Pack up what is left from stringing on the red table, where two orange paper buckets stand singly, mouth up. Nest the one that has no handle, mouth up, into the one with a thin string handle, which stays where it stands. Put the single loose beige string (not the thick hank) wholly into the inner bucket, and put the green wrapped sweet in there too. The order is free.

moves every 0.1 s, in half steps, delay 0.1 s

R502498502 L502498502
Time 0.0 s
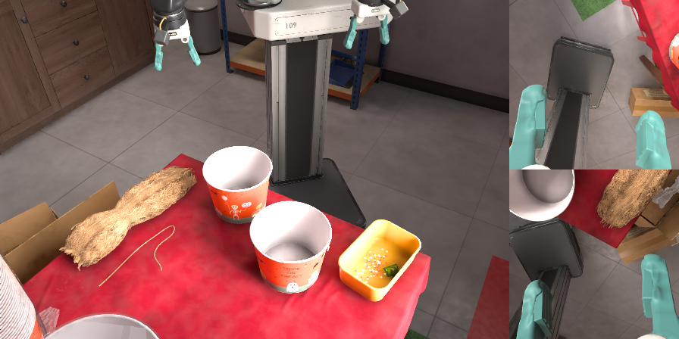C541 R448620480500600500402500479072e480525538 L555614487500600500402500479072e575525554

R502502502 L502502502
R502512502e500516500 L502514502e500516500
R502528502e500532500 L502528502e500532500
R502540502e500544500 L502542502e500544500
R502550502e499546496 L502550502e499546496
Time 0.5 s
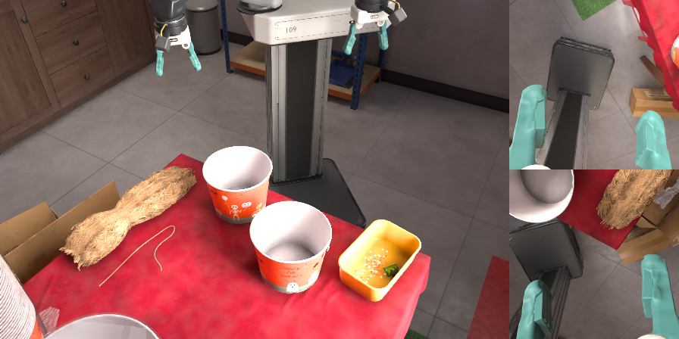C541 R448625480500600500402500479072e480528538 L555619487500600500402500479072e575528554

R502550502e499544496 L502550502e499544496
R502544502e498542500 L502544502e500542498
R502538502e500542502 L501540504e500542500
R501540504e500544500 L501542504e500544500
R502542502e500544500 L501544504e500544500
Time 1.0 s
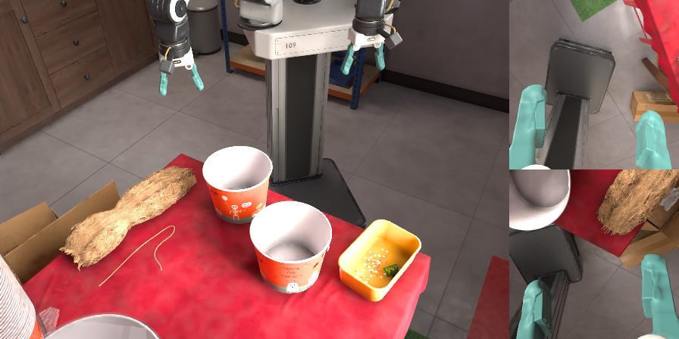C541 R448639480500600500402500479072e479542537 L555632487500600500402500479072e575542553

R502540502e500542500 L502540502e500544500
R502538502e500542500 L502540502e500542500
R502538502e500542500 L502540502e500542500
R502536502e502542500 L502538502e500542502
R502528502e503540505 L502526502e501540506
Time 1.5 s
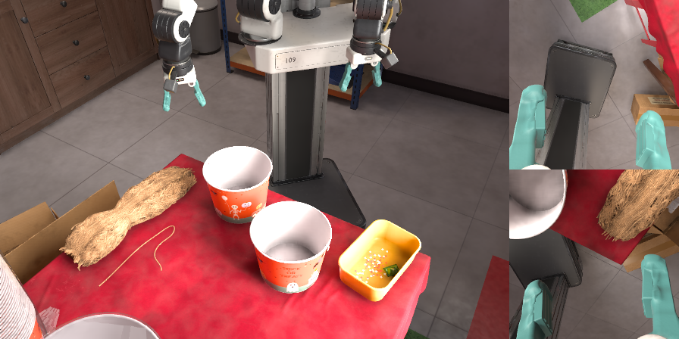C541 R448650480500600500402500479072e479554538 L555644487500600500402500479072e575553553

Re503524505 L502512502e501524504
hold
R502498502
hold
hold
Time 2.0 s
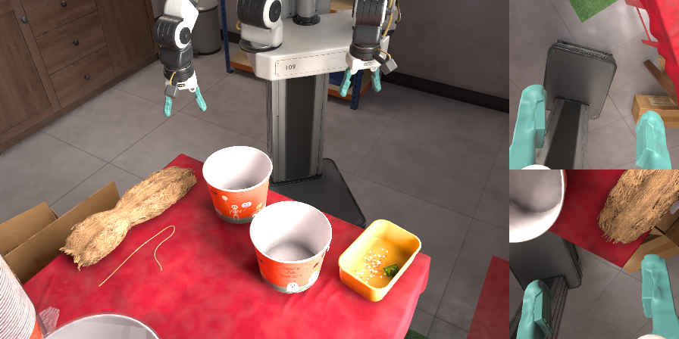C541 R448651480500600500402500479072e480557538 L555645487500600500402500479072e575556554

R494516487498496500500 L524488512494500501500
R487534471494490497493 L548472527488500500500
R482550454493484495500 L568458538482500501500
R476562441491480494485 L581452545478500500500
R471568434489478494500 L587448546476500500500
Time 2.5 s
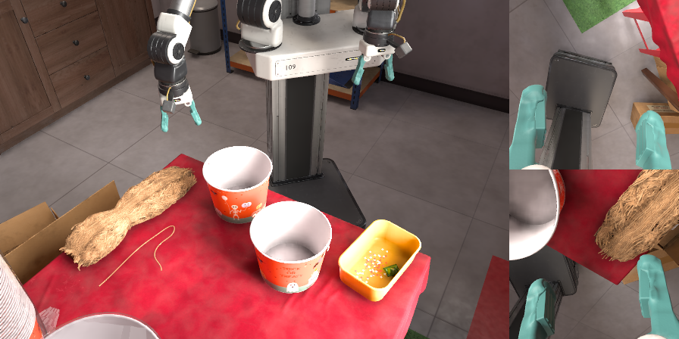C541 R444661471504600497405503469057e472563529 L568638494500599487402497479072e581551570

R469568434489478494493 L585450546476500498500
R471568434489478494500 L572458539482500499500
R471570432487478496500 L556468530486500500500
R471572432487478496500 L531482518
R473572434487478496500
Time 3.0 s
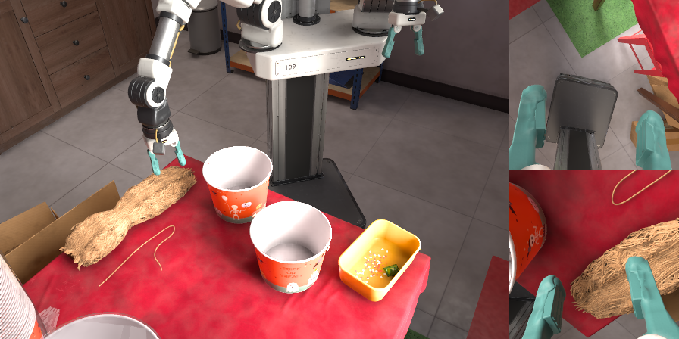C541 R437678455510599490412505453050e462579518 L583629502500596472402494480072e585551589

R472574438486480498500 L504500503500500498500
R476576443484480497500 L502500500
R478582449484480497500
R485582461486480498500
R492572478490486498500
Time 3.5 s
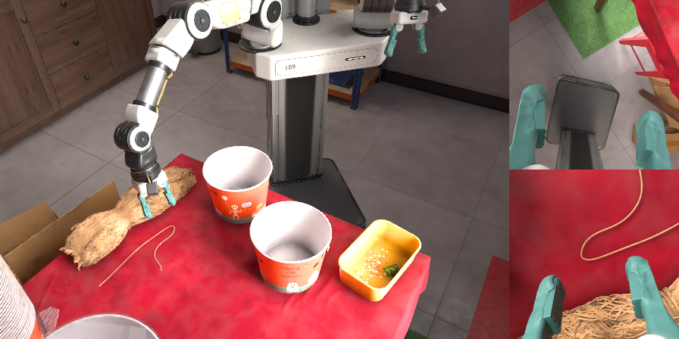C541 R430699440517597482423502437050e453605510 L584628502500596472402495480072e585551590

R497554493494494501500
R500528500
hold
R502498502
hold
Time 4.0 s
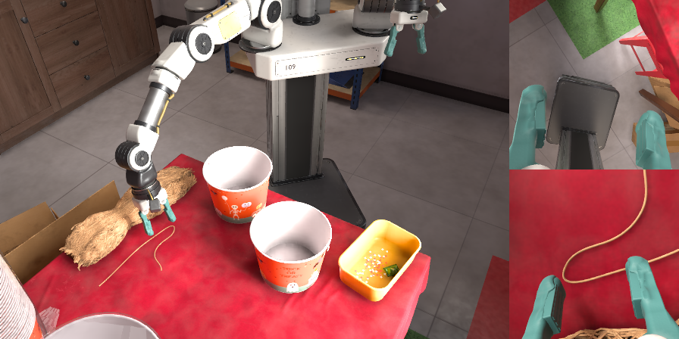C541 R430708438518596480426500433050e453619508 L584628502501596472402495480072e585551590

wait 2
R502496502 L503498505
L503496505
R502496502
R502496502
hold
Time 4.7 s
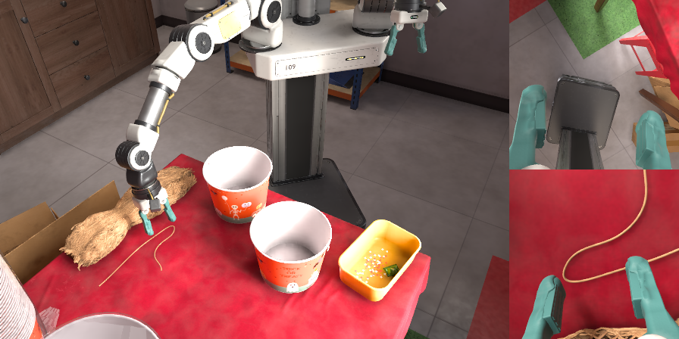C541 R430708438518596480426500433050e453619508 L584628502501596472402495480072e585551591

hold
R498512500496496497500
R496526497493492495500
R496530499495494495500
R500522502
R502512502
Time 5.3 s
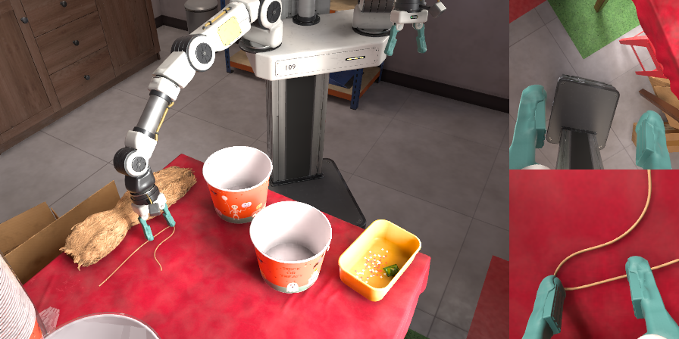C541 R429714438522595478428500430050e453627509 L584628502501596472402495480072e585551591

hold
hold
hold
hold
R502502500500500500490
R502502500500500500490
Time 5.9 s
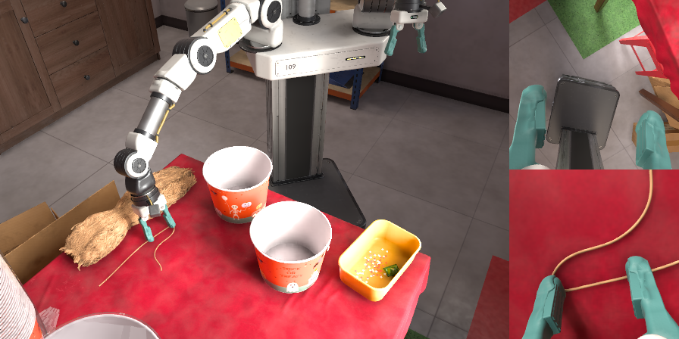C541 R429714438522595477428500430050e453628509 L584628502501596472402495480072e585551590

R502500500500500500490
R502502502500500500490
R504502503500500500490
R504502503500500500490
R504502503500500500490
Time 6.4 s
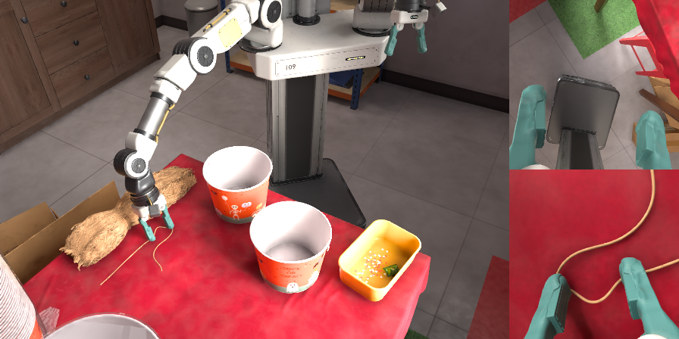C541 R429714437522595477428500430040e453628509 L584628502501596472402495480072e585551590

R502502502500500500490
R502502502500500500490
R504502503500500500490
R504500503500500500490
R502500502500500500494
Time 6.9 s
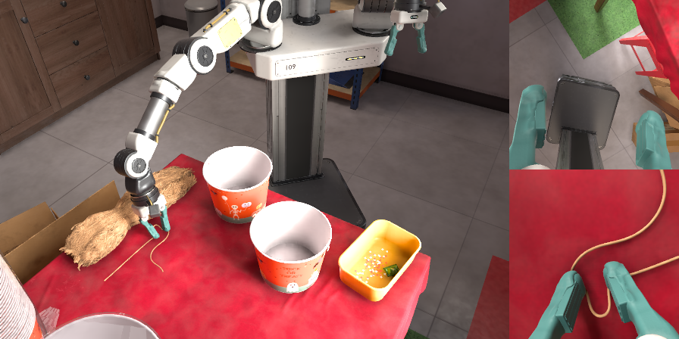C541 R429714437522595477428500430012e453628509 L584628502501596472402495480072e585551590

R502500502500500500494
hold
hold
R502476502
R502450502
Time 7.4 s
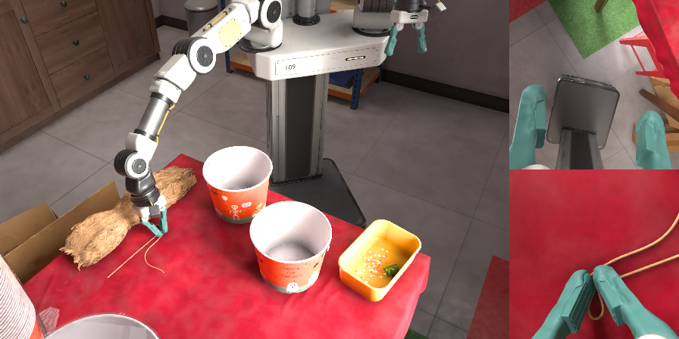C541 R429714437522595477428500430001e453628509 L584628502501596472402495480072e585551591

R500424502495502505500
R500410502490504508500
R502398502490504510500
R504392503492502509500
R508388503497502508500
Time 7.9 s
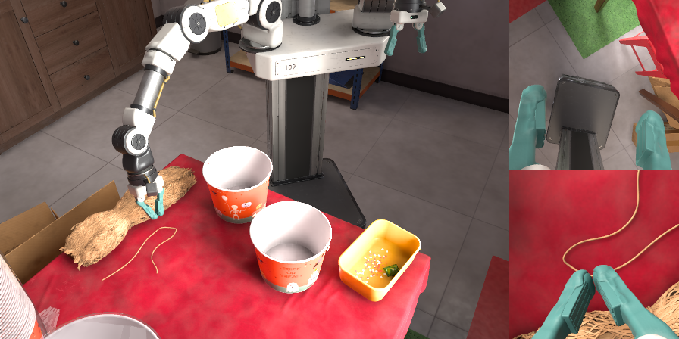C541 R429693438515595471427491432001e451600513 L584628502501596472402495480072e585551591

R509388506499502506500
R513390506499502506500
R515388509499502506500
R521392510499502506500
R524392512499502506500
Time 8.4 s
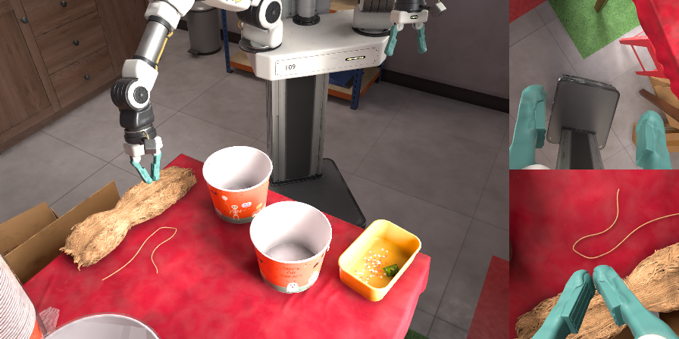C541 R431667439509595469426486434001e457583518 L584628502501596472402495480072e585551590

R532394516499502506500
R539398519501500506500
R551402523501500504500
R560410529499502504500
R571426535499502506500
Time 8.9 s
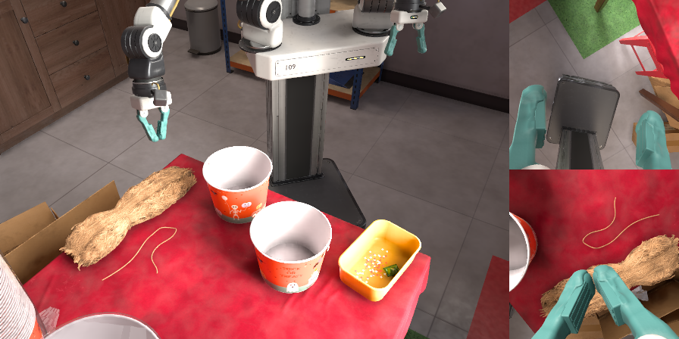C541 R441639444503595468426480436001e471563530 L584628502501596472402495480072e585551590

R584440541499502506500
R592458545499502504500
R597474548499500504500
R597492548506500503500
R595504547510500502500
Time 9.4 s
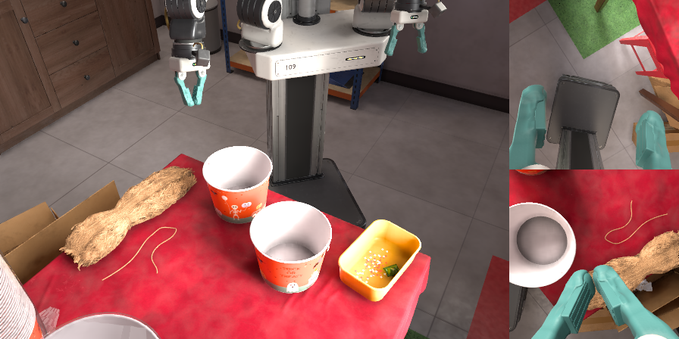C541 R461628453498594466426476437001e484554542 L584628502501596472402495480072e585551590

R577508538510500502500
R558508529508502501500
R532504516
hold
hold
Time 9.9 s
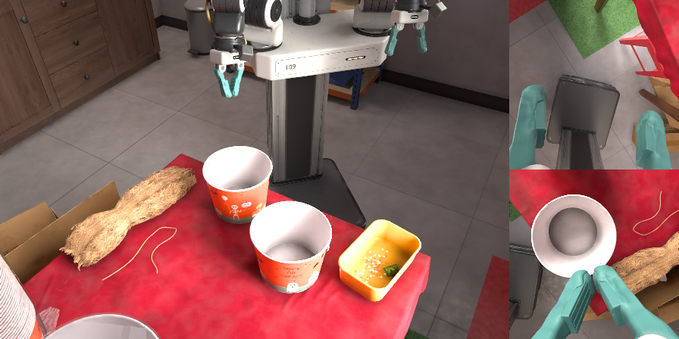C541 R478630462495596472426478437001e491552549 L584628502500596472402495480072e585551590

hold
R485518493500498502500
R468538484502498502512
R449558477504498503500
R436568470503498505518
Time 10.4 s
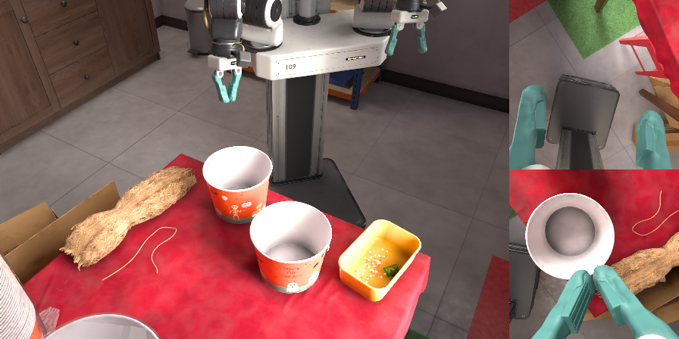C541 R474635460495596474426479436001e487554543 L584628502500596472402495480072e585551591

R430572469501496504500
R429572467501496506513
R429572467501498506500
R431572467501498506507
R428572469503498505500
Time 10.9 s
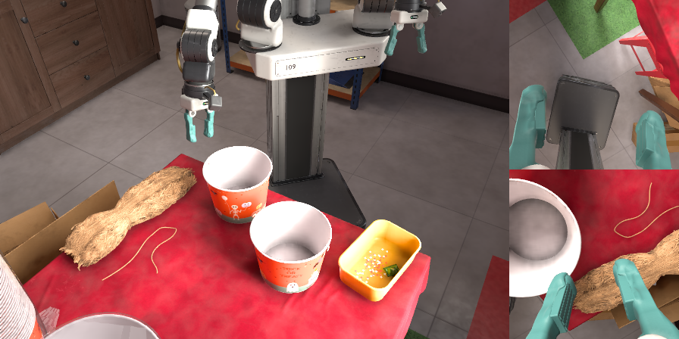C541 R458653452492597476429478433031e477561529 L584628502500596472402495480072e585551591

R428572469503498507513
R428574469501496506500
R431574467501496506500
R432576470501498506500
R432576470501498506500
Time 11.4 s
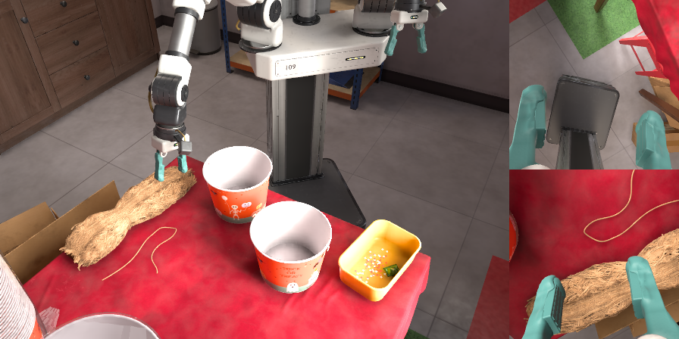C541 R439673443489597479432477431050e466578515 L584628502500596472402495480072e585551591

R434578470503496507500
R440580473
R447586476501498504500
R455586480501498506500
R472574487
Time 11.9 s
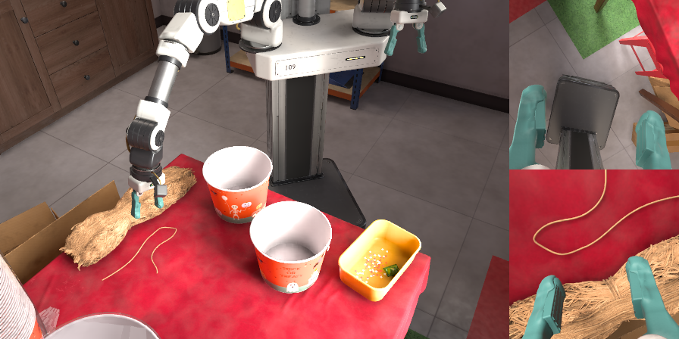C541 R423694435486597482434477428050e459604506 L584628502500596472402495480072e585551591

R489556496499498504500
R498530500
hold
hold
hold
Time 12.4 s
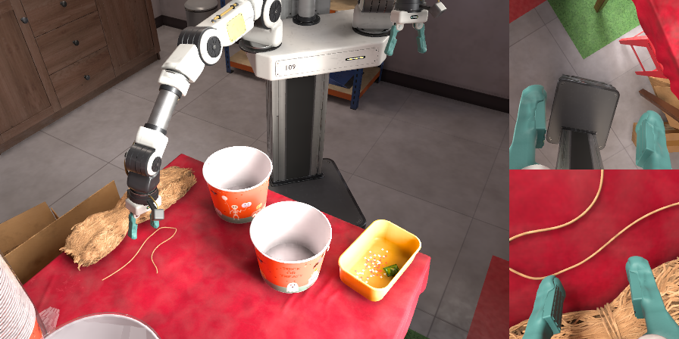C541 R420707433484597482436476427050e459619504 L584628502501596472402495480072e585551591

R499502504500506500500
R497508504500512500500
R499514504500512500500
R501518504500508500500
R499518504
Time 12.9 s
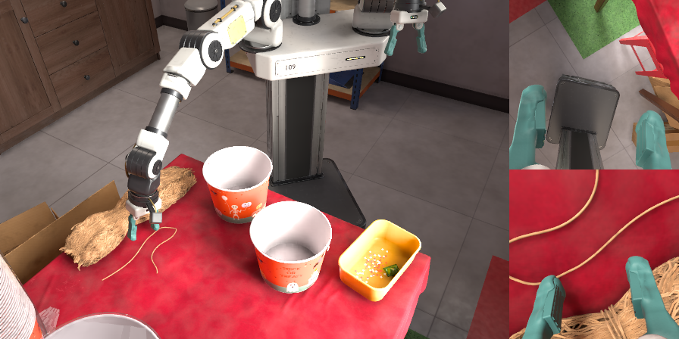C541 R419710434483597483431476432050e459621504 L584628502501596472402495480072e585551591

R501516504
R504508503
R505502505500498500500
R512502512503494496500
R519502522505488495500
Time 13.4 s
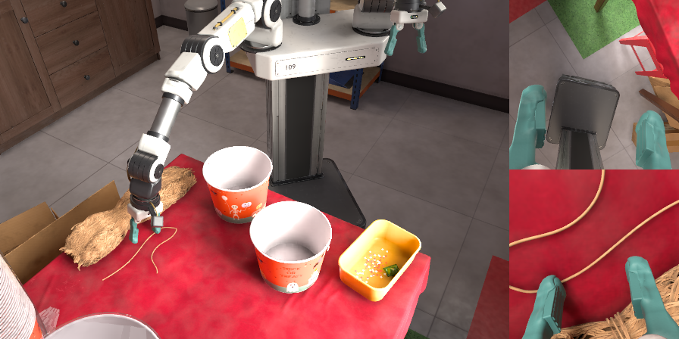C541 R419713434483597484431477432050e460624504 L584628502501596472402495480072e585551591

R523502529507484493500
R528504535510482492500
R528504535510480492500
R528504535510480492500
R525504529509484494500
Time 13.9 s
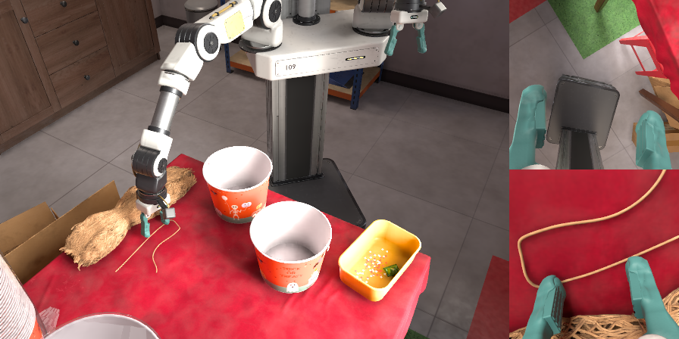C541 R426713442493599489442487420050e457616506 L584628502501596472402495480072e585551591

R520502524507488495500
R511502516505492497500
hold
hold
hold
R502502502507500497500
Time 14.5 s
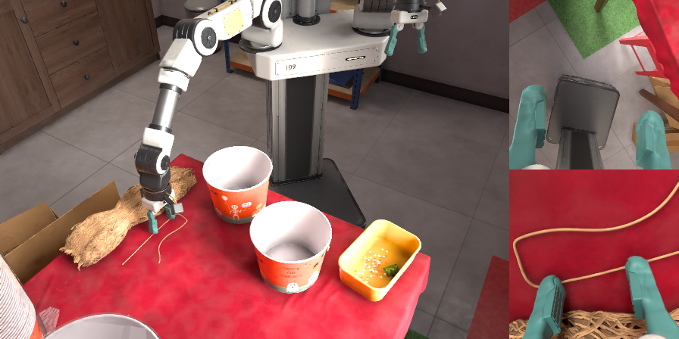C541 R428714445495600492447491416050e456614506 L584628502501596472402495480072e585551591

R502506502511500494500
R503506505509500494500
R503504505507500495460
R503504505505500497460
R502502502502500498490
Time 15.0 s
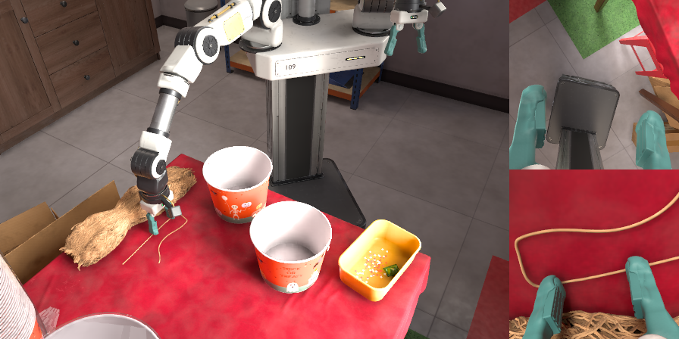C541 R428714445500600499446499416050e457620506 L584628502501596472402495480072e585551590

R502502502500500500490
R502502502500500500490
R502500502500500500495
R501500504500498500491
R501502504500498500490
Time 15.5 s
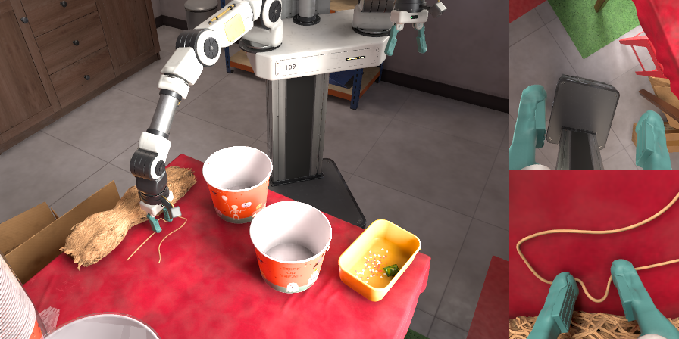C541 R428714445500600500446500416026e457621505 L584628502501596472402495480072e585551590

R500500502500500500495
hold
hold
hold
hold
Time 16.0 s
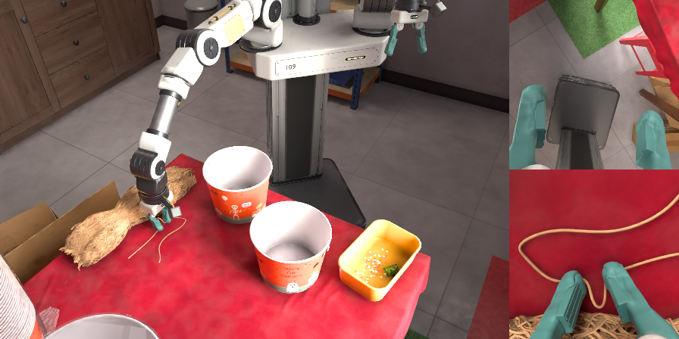C541 R428714445500600500447500415015e457621505 L584628502501596472402495480072e585551590

hold
hold
R502498502
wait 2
R502476502
R502450502498500502500
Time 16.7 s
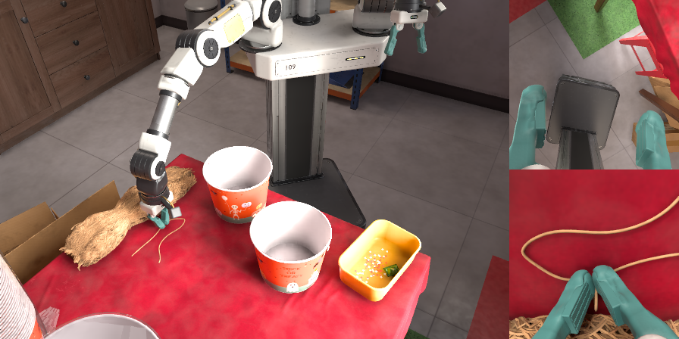C541 R429715445500600500447500415000e457619506 L584628502501596472402495480072e585551591

R500426500491500505500e489420514
R500410500485500505500e488404524
R500396500485500505500
R500390500487500504500
R502390500489500502500
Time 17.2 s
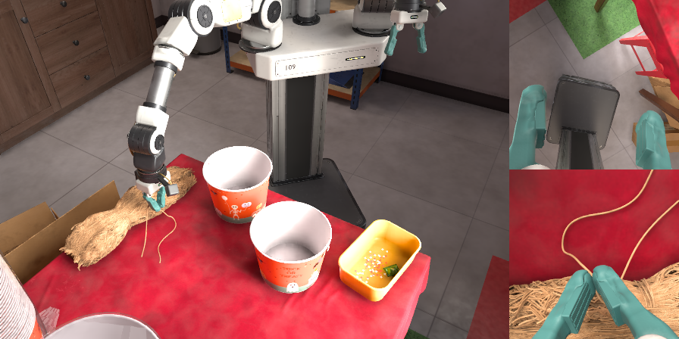C541 R428696445496600491447491416000e455600510 L584628502501596472402495480072e585551591

R504388499489500502500
R504388501489500502500
R504386501487500502500
R506388501487500502500
R508388501487500502500
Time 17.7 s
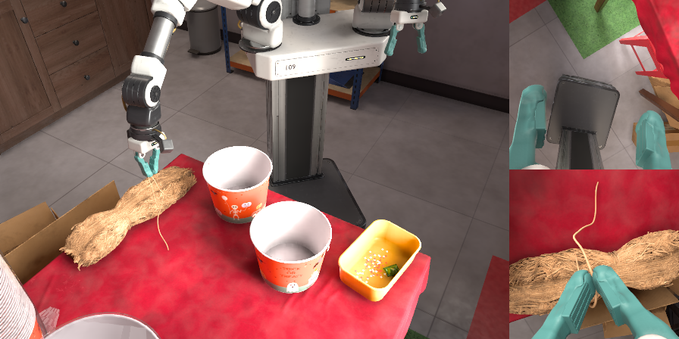C541 R429665445494598480447479418000e459577521 L584628502501596472402495480072e585551590

R512388502485500503500
R518386503483500505500
R523390506483500505500
R533392510485500503500
R548400517487500502500
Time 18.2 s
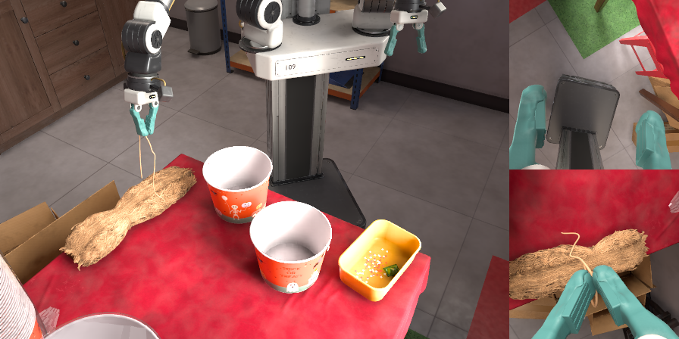C541 R432639445490594468448467421000e466565531 L584628502501596472402495480072e585551590

R563412521488498500500
R579430526490498500500
R590446530492498499500
R600468532497500495500
R606482535501500494500
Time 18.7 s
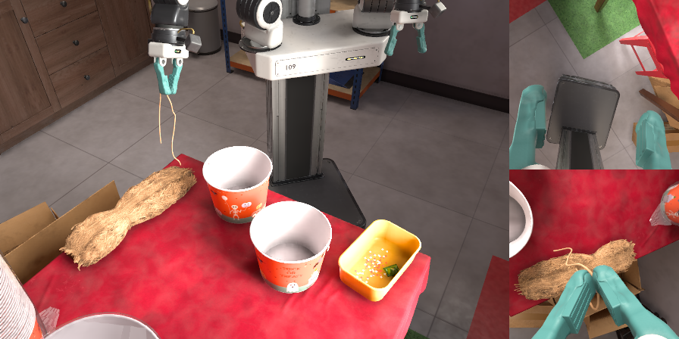C541 R452618452489590458449459425000e484553547 L584628502501596472402495480072e585551590

R606494535503498494500
R599502536503498494500
R582506529
R563506521502500498500
R534502512502500498500
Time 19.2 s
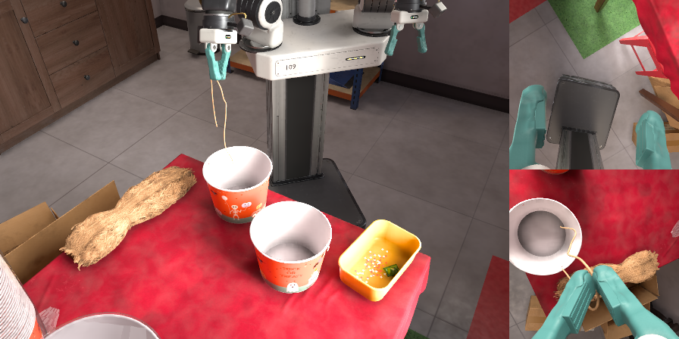C541 R474618460492591459448461424000e495551555 L584628502501596472402495480072e585551590

hold
hold
hold
R502498502
hold
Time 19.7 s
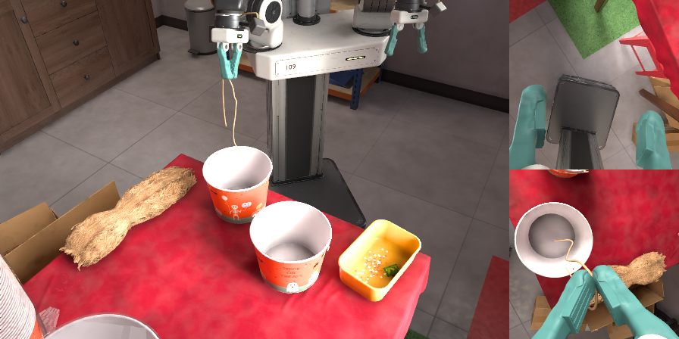C541 R478618461493591460447462424000e497551556 L584628502501596472402495480072e585551590

hold
hold
hold
hold
hold
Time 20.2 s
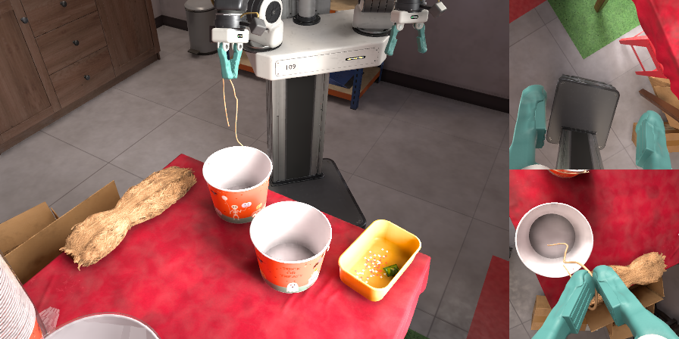C541 R478618461493591460447462424000e497551557 L584628502500596472402495480072e585551590

hold
hold
hold
hold
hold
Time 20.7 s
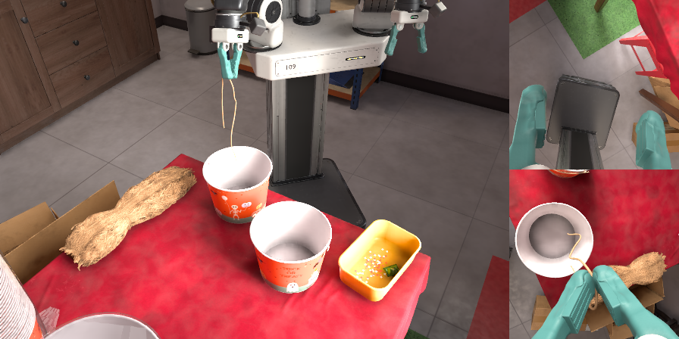C541 R478618461493591460447462424000e497551557 L584628502500596472402495480072e585551590

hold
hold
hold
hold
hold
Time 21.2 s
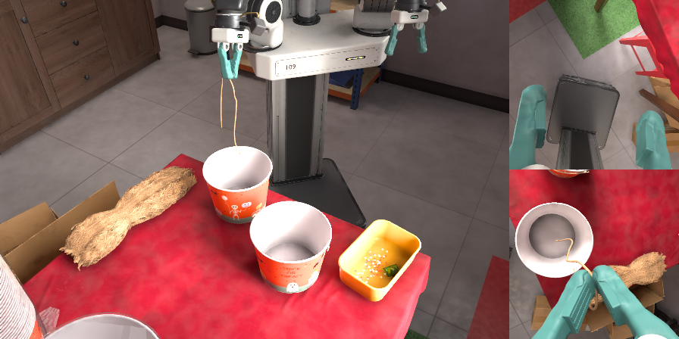C541 R478618461493591460447462424000e497551557 L584628502500596472402495480072e585551590

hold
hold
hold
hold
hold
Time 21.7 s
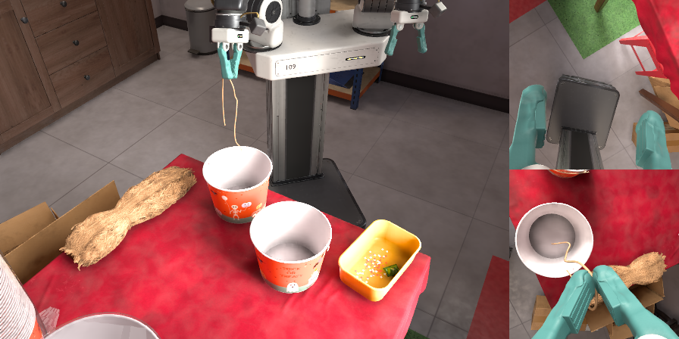C541 R478618461493591460447462424000e497551557 L584628502500596472402495480072e585551590

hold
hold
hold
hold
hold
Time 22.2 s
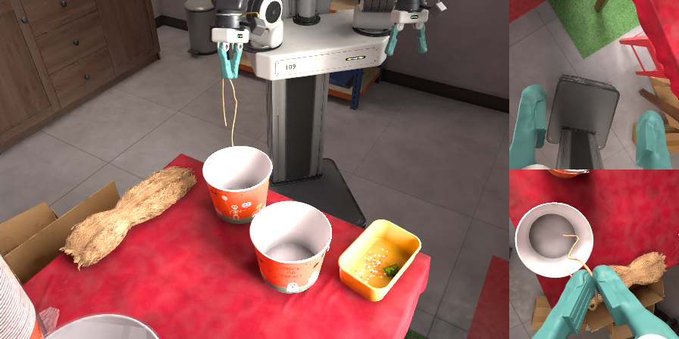C541 R478618461493591460447462424000e497551557 L584628502500596472402495480072e585551590

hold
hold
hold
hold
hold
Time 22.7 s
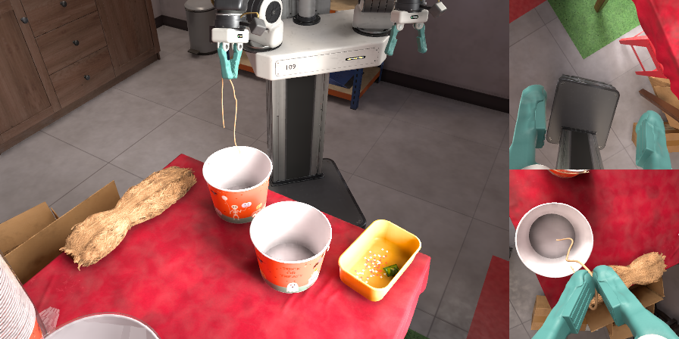C541 R478618461493591460447462424000e497551557 L584628502500596472402495480072e585551590

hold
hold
R500524502504500499500
R502552502508500499500
R502578502511498498500
